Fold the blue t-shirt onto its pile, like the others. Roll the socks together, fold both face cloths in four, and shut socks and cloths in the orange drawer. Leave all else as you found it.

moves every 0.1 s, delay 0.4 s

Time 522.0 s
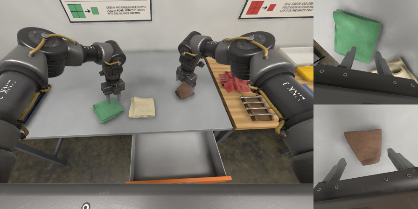C554 R540645392507599514561507421108e565553334 L437650365481597485577524560049e422551331 E500554

R500531500 L499520501
R499525500 L499516500
R499520500 L499513499
R500515500 L499510498
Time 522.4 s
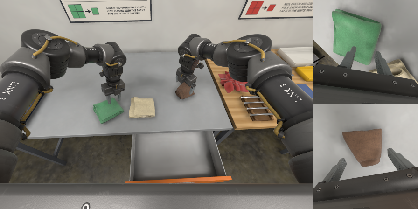C554 R540650392507599514561507421108e564555334 L437652366481597485575525561049e423552332 E500554

R499509500 L499506499
hold
hold
hold
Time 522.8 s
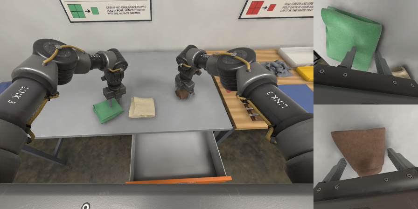C554 R540659392507599514562507422108e560564332 L437659365481597484575525562049e425558331 E500554

hold
hold
hold
L500501500
hold
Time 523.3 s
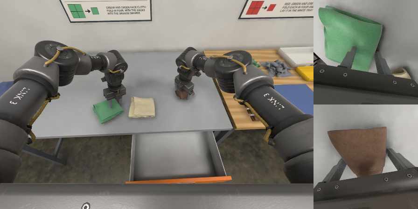C554 R540662392507599514562507422108e558566332 L437660365481597485575525562049e425559331 E500554

L500502499
hold
L500502500
L499502500
L499502499
hold
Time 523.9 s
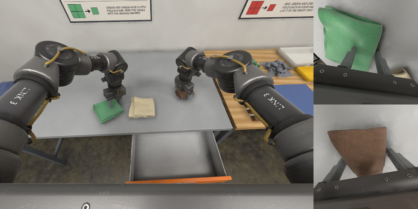C554 R540662392507599514562507422108e558566332 L437661365481597485575525562049e425560331 E500554

hold
L500501500500500500494
L499501499
L498501498500500500490
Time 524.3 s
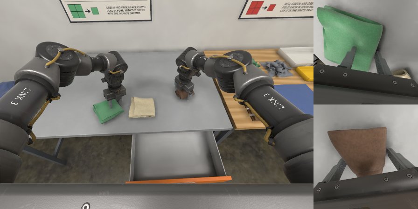C554 R540662392507599514562507422108e558566332 L436661365481597485575525562049e425560331 E500554

R500500500 L497501497
L497501497500500500490
L497501498
L497501498500500499494
L497501498
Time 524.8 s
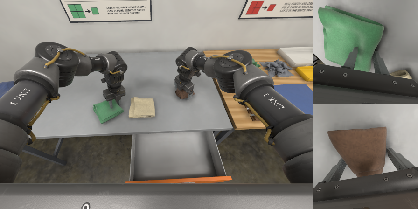C554 R540662392507599514562507422108e558566332 L436662365481597485575525562039e425560331 E500554

L497502498500500500492
L496502497
L497501498500500500490
L496501498
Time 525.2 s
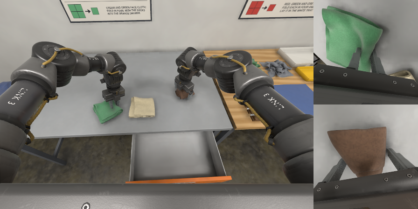C554 R540662392507599514562507422108e558566332 L435662364481597485575525562026e423560331 E500554

R500500500 L496501497500499500490
L496501497500499500490
L496501497500500499491
L497501498500500499491
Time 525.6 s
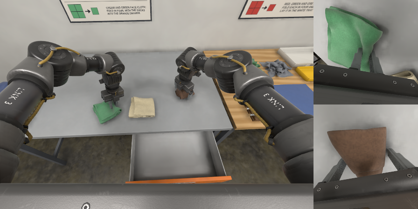C554 R540662392507599514562507422108e558566332 L434661363481597485575525561019e421559331 E500554

L499501499500500500491
hold
hold
hold
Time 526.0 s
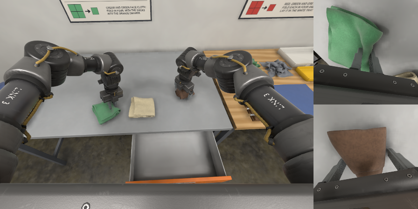C554 R540662392507599514562507422108e558566332 L432661362481597485575525562018e419559330 E500554

R500500500500500500497
hold
hold
R500500500500500500497
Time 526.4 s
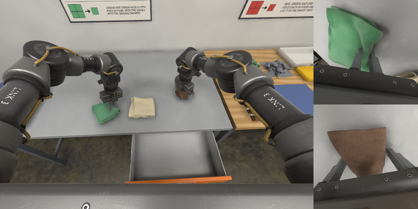C554 R540662392507599514562507422108e558566332 L432661362481597485575525561018e419559330 E500554

R500500500500500500497
R499500500500500500497
R499500500500500500497
R500500500500500500497
R500500500500500500496
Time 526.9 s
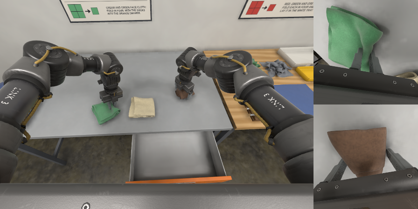C554 R540662392507599514562507422103e558566332 L432661362481597484575525561018e419559330 E500554

hold
R500500500500500500497
hold
R500500500500500500497
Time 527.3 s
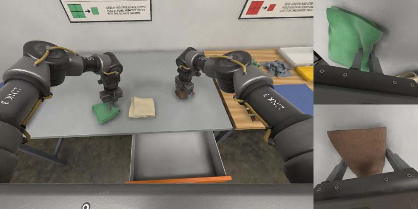C554 R540662392507599514562507422097e558566332 L432661362481597484575525561018e419559330 E500554

hold
R500500500500500500497
hold
R500500500500500500497
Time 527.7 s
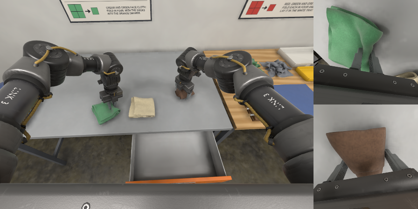C554 R540662392506599514562507422092e558566332 L432661362481597484575525561018e419559330 E500554

hold
R500500500500500500497
hold
R500500500500500500497
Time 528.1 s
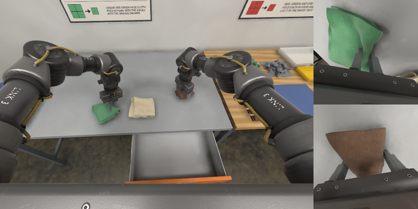C554 R540662392506599514562507422086e558566332 L432661362481597484575525561018e419559330 E500554

hold
R499500500500500500497
hold
R500500500500500500497
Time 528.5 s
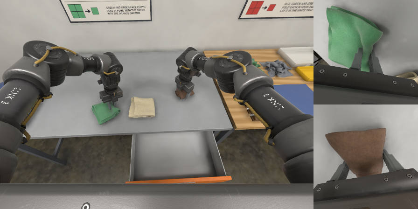C554 R540662392506599514562507422080e558566332 L432661362481597485575525561018e419559330 E500554

hold
R500500500500500500497
hold
hold
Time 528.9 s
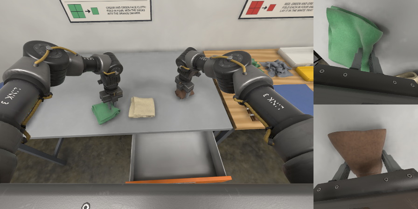C554 R540662392506599514562507422074e558566332 L432661362481597485575525561018e419559330 E500554

hold
R500500500500500500497
R500501500
R500501500500500500497
R499501500
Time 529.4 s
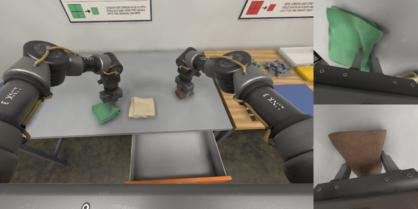C554 R540662392506599514562507422068e558566332 L432661362481597485575525561018e419559330 E500554

R499501500500500500497
hold
R500501500500500500497
hold
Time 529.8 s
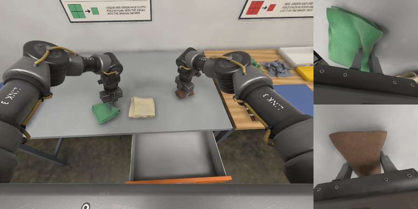C554 R540662392506599514562507422062e558567332 L432661362481597485575525561018e419559330 E500554

R500500500500500500497
hold
R500500500500500500497
hold
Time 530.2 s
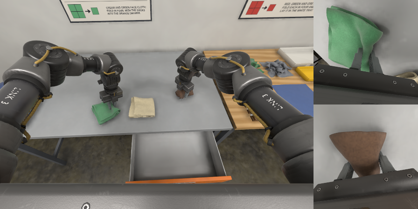C554 R540662392507599514562507422057e558567332 L432661362481597485575525561018e419559330 E500554

R500500500500500500497
hold
R500500500500500500497
hold
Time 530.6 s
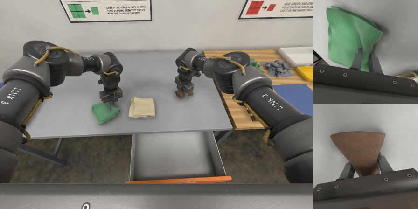C554 R540662392507599514562507422051e558567332 L432661362481597485575525561018e419559330 E500554

R499500501500500500497
hold
R500501500500500500497
hold
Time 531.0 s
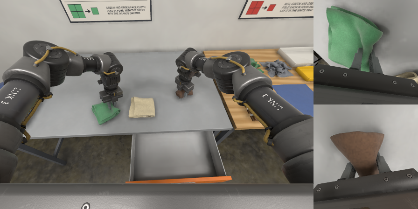C554 R540662392507599514562507422046e558567332 L432661362481597485575525561018e419559330 E500554

R500500500500500500497
hold
R500500500500500500497
hold
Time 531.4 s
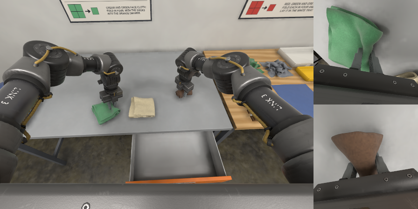C554 R540662392507599514562507422040e557567332 L432661362481597485575525561018e419559330 E500554

R500500500501500500497
hold
R500500500500500500500
hold
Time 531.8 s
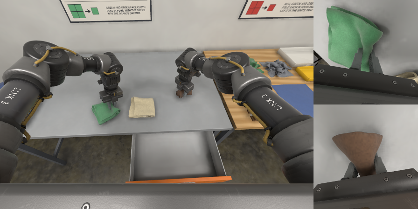C554 R540662392507599514562507422035e557567332 L432661362481597485575525561018e419559330 E500554

R499501500500500500497
hold
R500501500500500500497
hold
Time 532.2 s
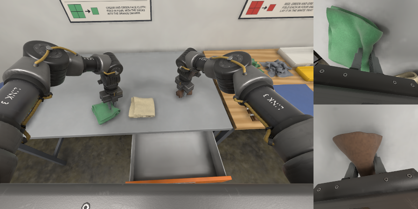C554 R540662392507599514562507422033e558567332 L432661362481597485575525561018e419559330 E500554

R500500500500500500497
hold
R500500500500500500497
hold
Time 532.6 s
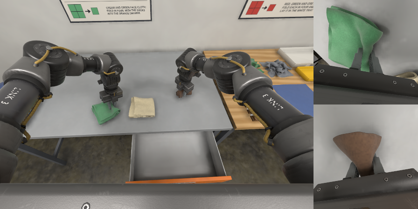C554 R540663392507599514562507422029e558567332 L432661362481597485575525561018e419559330 E500554

R500500500500500500497
hold
R500501500500500500497
hold
R500500500500500500497
hold
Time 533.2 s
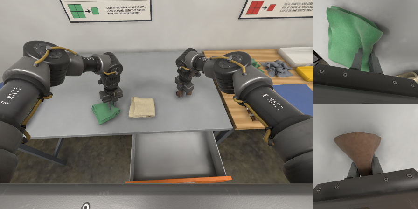C554 R540662392507599514562507422024e558567332 L432661362481597484575525561018e419559330 E500554

R500501500500500500497
hold
R499500500500500500497
hold
R500500500500500500497
hold
R500500500500500500497
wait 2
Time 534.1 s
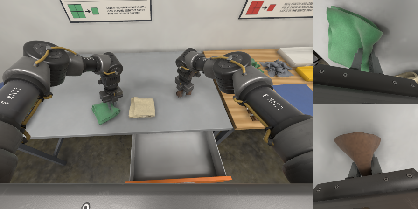C554 R540662392507599515562507422022e558567332 L432661362481597485575525561018e419559330 E500554

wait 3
R500494500 L496493498501500498500
R500487500 L494485497503500496500
R500482499499500500497 L493480495503500495500
R500481497 L493479493503500495500
R501479495499501500500 L494476493503501496500
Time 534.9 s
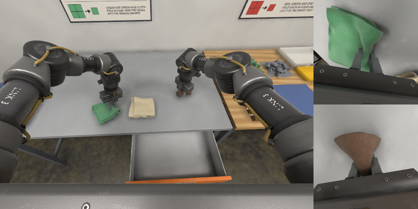C554 R540662392507599514562507422022e558567332 L432661361481597485575525561018e419559330 E500554

R502478492498503501497e513478503 L495475492502502496500
R503476489498504502500e519476502 L495474489502503496500
R505476486498504502497e524480501 L495473488503503496500
R505479483498503501500 L496475487503503496500
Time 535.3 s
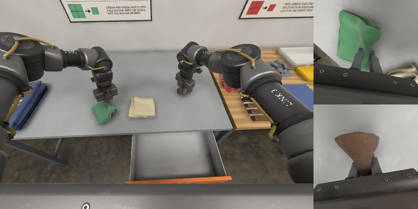C554 R540655391507599513561507421022e562562333 L429652359487599490577517562018e407552328 E500554

R506484480497504501500 L499478485502503496500
R507489477497506502500 L502482484501505497500
R509492472497507502500 L505485483501506498500
R511494467497507502500e532493494 L510487481501507498500
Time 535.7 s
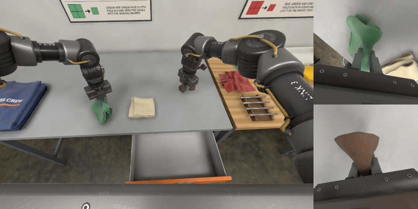C554 R542645386505599511557506418021e570552334 L427641354492600494580510559018e395543323 E500554

R512495462497508502500e533489493 L514487478501507497500
R513496458496508502497e532491491 L516489476501508497500
R513497457496508502500e533494490 L516491476501507498500
R512498459497508502500e529491490 L516493476501507498500
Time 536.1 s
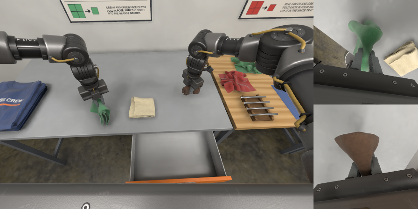C554 R544640377504600507550504414021e582548333 L428634348495600497584506554018e387538318 E500554

R511499461497508502497e524491490 L517496476500507498500
R509500464497507501500 L517499476500507498500
R508501466498506500500 L515500476500506499500
R507501468499506500497 L516499476500506500500e513496507
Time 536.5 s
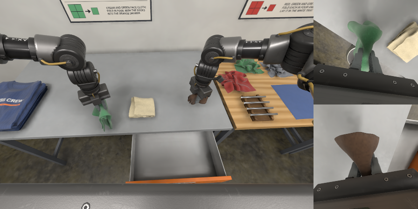C554 R551638358501600502538502408021e596545329 L435629337499600500590501543017e385535317 E500554

R507503468499506500500 L517501475500506500500
R507504469500505500500 L517501475500505500500
R507505470500505500500 L518501475500505500500
R506506471499505500500 L518502475500506500500
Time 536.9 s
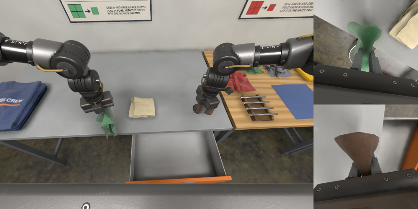C554 R555638342500600500529500404021e606543325 L443628327500600500594500533017e387535318 E500554

R506506471499505500500 L518503475499506499500
R505507472500506500497 L519503474499506499500
R505508472500506500500e505506497 L520504474500505500500e535496512
R504510473499505500500e503507498 L520506473500505500500e543492511
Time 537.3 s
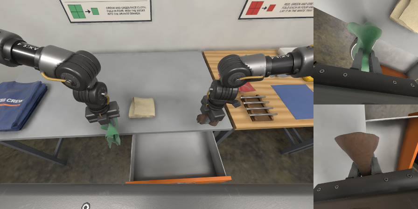C554 R558640329500600500521500402021e612545322 L450629316500600500597500525017e395535322 E500554

R504509476499505500500 L519506475500505500500e541498509
R502506485 L512503485500504500500e525502505
Le507502501
hold
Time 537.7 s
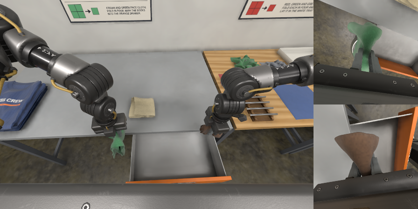C554 R561643318500600500514500401021e615548320 L458630306500600500598500518016e408535327 E500554

R499499500500501500500 L498501500
hold
R501500500
hold
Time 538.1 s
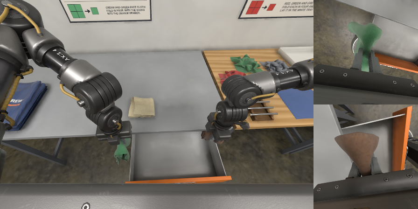C554 R561645312500600499510499400021e615550320 L463631299500600500599500512016e419534330 E500554

hold
hold
hold
hold
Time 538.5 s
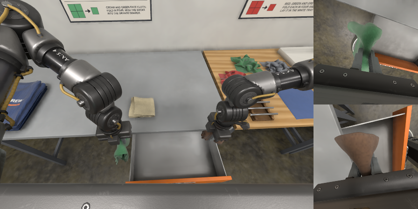C554 R561645312500600500509500400021e615550320 L463632299500600500599500512016e418535330 E500554

hold
hold
hold
hold
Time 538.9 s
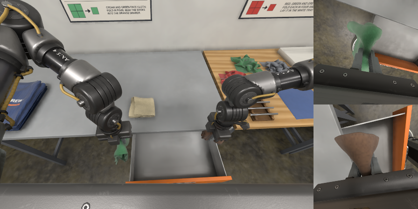C554 R561645312500600499509499400021e616550320 L463632299500600500599500512016e419535330 E500554

hold
hold
hold
hold
hold
